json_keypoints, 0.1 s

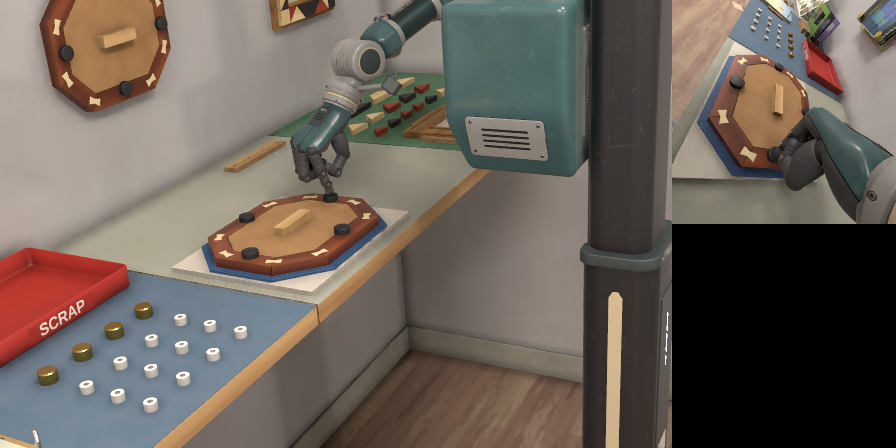R 418 -67 49, 1 1 -100, 33 94 1, 0, tips 21 44 80, 18 42 122, 6 44 74, -10 40 66, -22 39 60. Base. Camera -378 1159 577, 50 -78 -38, -86 -50 -9
{"arm": {"points": [417.3, -68.4, 169.2, 415.0, -76.4, 49.1, 421.6, -57.5, 49.4], "thumb": [21.1, 43.6, 80.4], "index": [18.3, 41.6, 122.2], "middle": [6.0, 43.6, 74.3], "ring": [-9.6, 40.2, 66.5], "little": [-22.1, 38.9, 59.9]}, "base": [0.0, 0.0, 0.000]}

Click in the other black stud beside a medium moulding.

{"arm": {"points": [415.3, -72.1, 152.9, 411.8, -81.6, 32.9, 418.4, -62.8, 32.9], "thumb": [20.8, 44.5, 80.4], "index": [16.3, 51.1, 125.2], "middle": [6.1, 43.6, 74.2], "ring": [-9.5, 40.2, 66.8], "little": [-22.6, 38.7, 60.6]}, "base": [-0.1, 0.0, -0.001]}
